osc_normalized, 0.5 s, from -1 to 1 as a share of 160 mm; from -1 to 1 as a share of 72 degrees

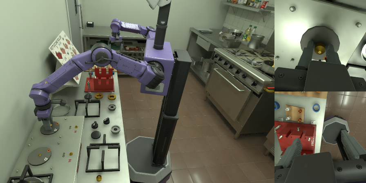R 386 -350 247, 0 0 -100, -87 -50 0, 94. L 587 426 85, 0 0 -100, 27 -96 0, 33. Base. Camera 122 1042 771, 2 -84 -55, -99 -9 9

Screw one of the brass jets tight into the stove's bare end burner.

[0.000, 0.000, 0.000, 0.000, 0.000, 0.000, -1.00, -0.001, 0.001, 0.003, 0.008, -0.007, 0.818, 0.29, 0.000, 0.000, 0.000]
